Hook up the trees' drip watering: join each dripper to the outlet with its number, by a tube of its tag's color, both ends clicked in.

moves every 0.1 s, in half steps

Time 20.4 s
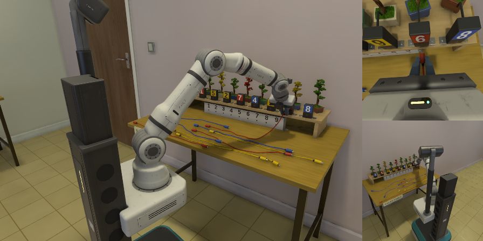C521 R630610553539581543575500434013e526532493

R521498522
R518498519
R515500516
R512498512503498499500
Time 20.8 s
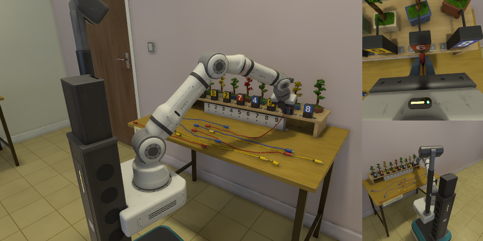C521 R633610556538582543575500434013e529535495

R514498513
R515498516
R516498518502502495500
R516498518
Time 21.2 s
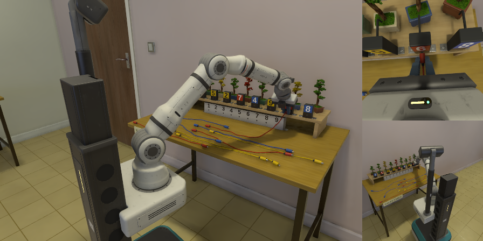C521 R634610557537582543575500434013e530537496

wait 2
R515498516
hold
R517498516
R518498519
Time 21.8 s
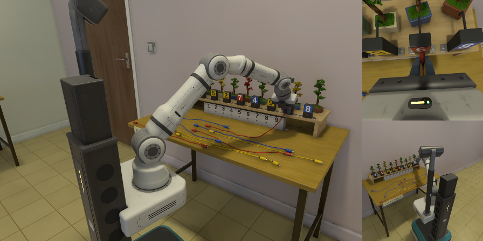C521 R634610557537582543575500434013e530537496

R520498520
hold
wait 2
R518498519
R520498520
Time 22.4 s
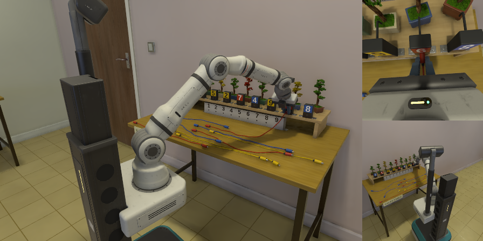C521 R634610558537582543575500434013e531538496

hold
hold
R513498515
R507498508504500495500
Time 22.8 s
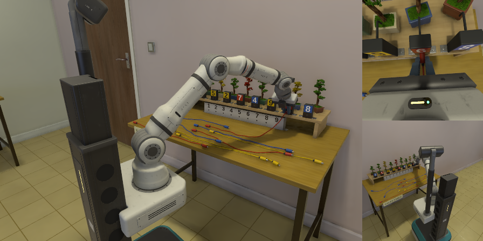C521 R634610558537582543575500434013e531537496

R503498503
R498498499
hold
R498498499
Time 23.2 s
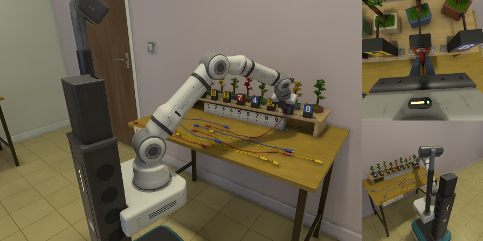C521 R634610558538581544575500434013e530536496

R498498499500500500500
hold
hold
R498498499500500500513
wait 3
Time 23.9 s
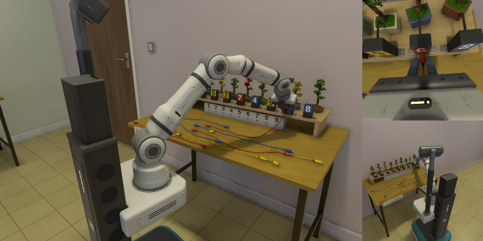C521 R634610558539581544575500434025e530536495

hold
hold
R497494497
R493486490
R485466484500496500500
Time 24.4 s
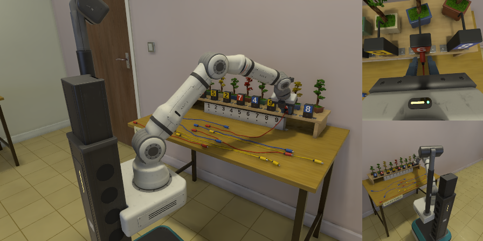C521 R633609557538581544575500434026e529535495

R474446480500490500500
R455440488500482500500
R433452507499472502500
R415472527499464502500
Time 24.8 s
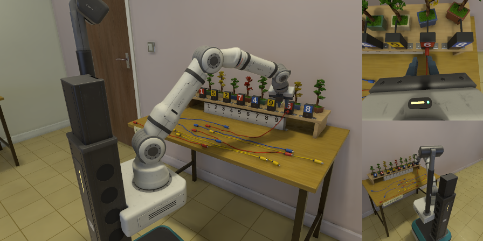C521 R625599555533581548582500443026e523528491

R407486535500460500500
R403494535500460500500
R400498536500460500500
R400500536499460502500
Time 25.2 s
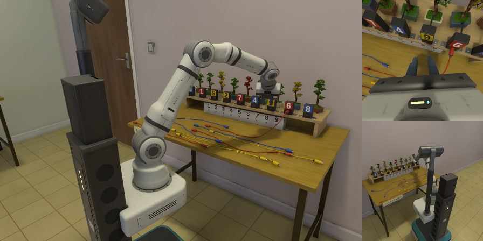C521 R606597562519581555595499468026e514523491

R400500536499460502500
R400500536499460502500
R400500536500460500500
R401500534500460500500
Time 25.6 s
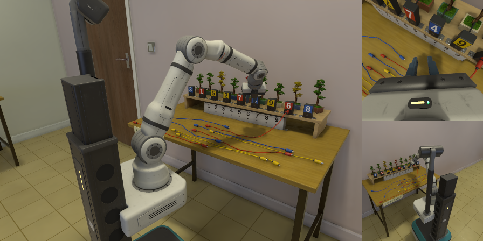C521 R586597569503582557600499495026e507519492

R403498535500460500500
R401500534499460502500
R401502534499460502500
R404506533499460502500
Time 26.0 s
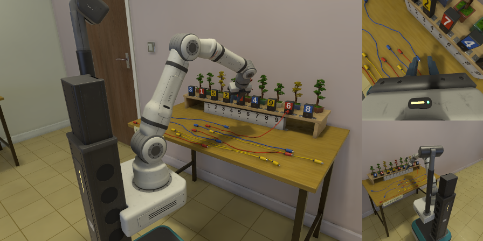C521 R566597576488582556597499523026e502517493

R408514533500460500500
R415526532502460501500
R421540528502460501500
R429556525499460502500
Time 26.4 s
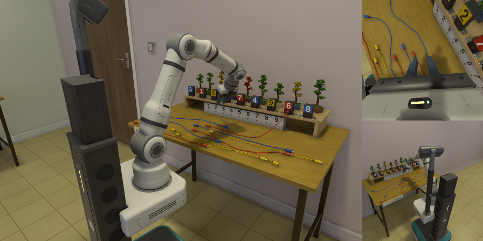C521 R548602582473582551587499548026e499517497

R435570523499460502500
R443576518500462500500
R451578515500464500500
R466566511500472500500
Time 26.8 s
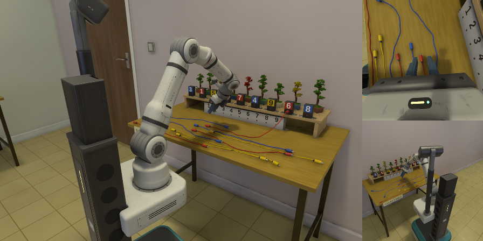C521 R537617586460582541572500570026e503522505

R481548509500482500500
R492526503500490500500
R496510500
hold
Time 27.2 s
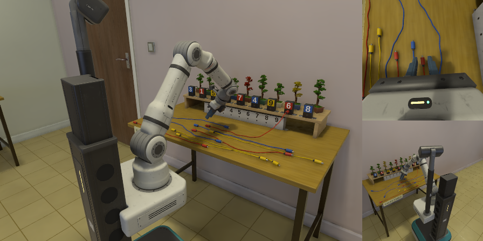C521 R534624588457582537565500576026e505525509

hold
hold
R500508500
R501518498500498500500
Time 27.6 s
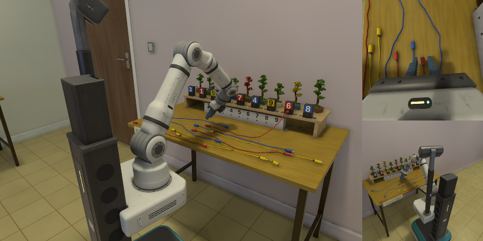C521 R534625587457582537565500576026e505525510

R501534498500496500500
R501544498500496500500
R498548499500496500500
R498542499
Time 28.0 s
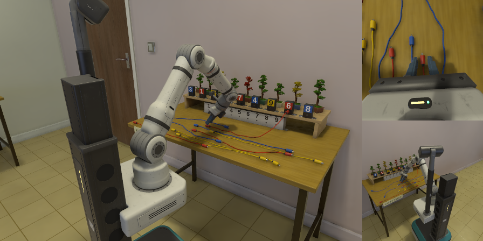C521 R534634587455582536562500578026e508528512

R500532500
R501522498
R501512498
R500504500
